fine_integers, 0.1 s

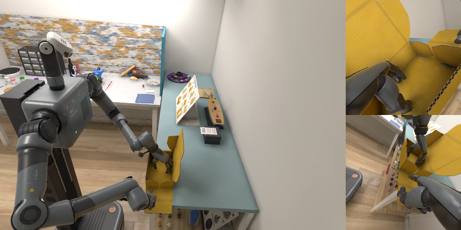R 475 -235 889, -3 -12 -99, 34 93 -12, 4, tips 39 71 101, 33 143 96, 6 41 64, -13 37 59. L 529 38 878, 0 -1 -100, -98 21 -1, 56, tips 15 -10 123, 27 -82 125, 6 -84 124, -16 -87 121. Base. Camera 576 -792 1838, -1 83 -56, 100 5 7
47517,-23536,88901,-5371,-30822,1869,414,3896,7140,10108,3339,14331,9612,560,4076,6441,-1301,3743,5906,52852,3755,87833,19764,-24361,208,5630,1543,-1002,12276,2676,-8201,12455,560,-8364,12394,-1614,-8653,12100,0,0,0

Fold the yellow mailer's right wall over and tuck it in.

44749,-25871,87789,-7300,-30609,243,440,3886,7153,10047,3378,14554,9219,560,4025,6484,-1263,3697,5947,52751,3956,86731,19815,-24340,112,6014,1647,-962,12313,2654,-8474,12468,560,-8589,12490,-1577,-8672,12100,0,-1,2
